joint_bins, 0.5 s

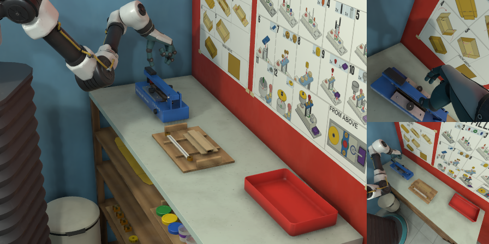R joints 26 25 87 -5 -89 48, 518 -473 170, 0 0 -100, 58 -82 0, 46, tips 15 16 124, 24 77 125, 6 77 125, -10 40 66, -22 39 60. Torso joints 431. Base. Camera -1475 -768 859, 90 9 -42, 10 -99 0

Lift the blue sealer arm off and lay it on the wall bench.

125 121 113 116 139 143 123 128 128 128 128 128 128 128 128 128 128 128 128 128 128 128 128 128 128 128
